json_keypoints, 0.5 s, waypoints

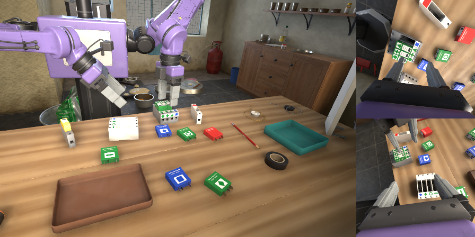R 469 131 125, -1 66 -75, 100 2 0, 94. L 451 290 101, 1 -2 -100, 91 41 0, 58. Camera 1096 146 382, -85 25 -47, 24 97 7
{"right": {"points": [470.9, 51.8, 215.1, 412.2, 130.0, 125.1, 526.2, 132.2, 124.9]}, "left": {"points": [449.2, 291.7, 220.6, 486.2, 305.8, 100.8, 415.2, 273.6, 100.5]}}

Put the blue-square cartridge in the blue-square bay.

{"right": {"points": [489.7, 51.3, 215.0, 418.4, 119.4, 126.0, 530.4, 140.7, 125.6]}, "left": {"points": [572.1, 277.8, 198.1, 624.3, 307.5, 87.2, 607.7, 231.3, 86.4]}}
